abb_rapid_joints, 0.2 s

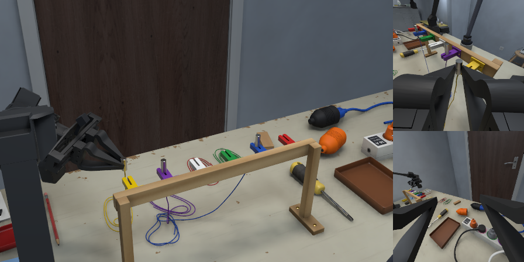R joints -70 -32 137 78 111 78, 268 -500 317, 72 69 -10, 68 -73 -10, 66. L joints 4 18 98 54 112 50, 350 297 198, -62 -71 -33, -75 66 0, 9. Camera -404 472 739, 78 -34 -53, -39 -92 1
T_ROB_R: MoveAbsJ [-70.1,-32.2,136.9,77.7,111.3,77.6], vmax, fine, tool0;
T_ROB_R: g_MoveTo 66.0;
T_ROB_L: MoveAbsJ [4.0,17.6,98.1,53.7,111.8,50.1], vmax, fine, tool0;
T_ROB_L: g_MoveTo 9.2;

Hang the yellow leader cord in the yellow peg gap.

T_ROB_L: MoveAbsJ [4.0,15.8,100.4,53.1,111.1,49.4], vmax, fine, tool0;
T_ROB_L: g_MoveTo 6.8;
